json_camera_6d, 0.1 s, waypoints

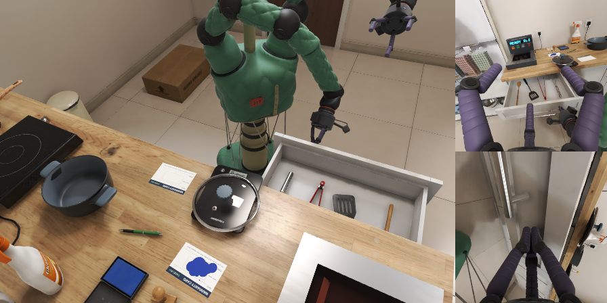R 342 -10 1165, -34 94 -3, 16 3 -99, 4. L 496 -349 902, -49 72 -49, -86 -50 14, 102. Camera 946, -9 -66 -75
{"right": {"position": [0.342, -0.010, 1.165], "rotation": [0.926, 0.338, 0.166, 0.165, 0.033, -0.986], "gripper": 0.004}, "left": {"position": [0.496, -0.349, 0.902], "rotation": [0.145, -0.484, -0.863, -0.857, -0.498, 0.135], "gripper": 0.102}}

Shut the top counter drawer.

{"right": {"position": [0.308, 0.039, 1.128], "rotation": [0.934, 0.325, 0.148, 0.149, 0.023, -0.989], "gripper": 0.007}, "left": {"position": [0.495, -0.347, 0.901], "rotation": [0.144, -0.483, -0.864, -0.857, -0.497, 0.135], "gripper": 0.102}}
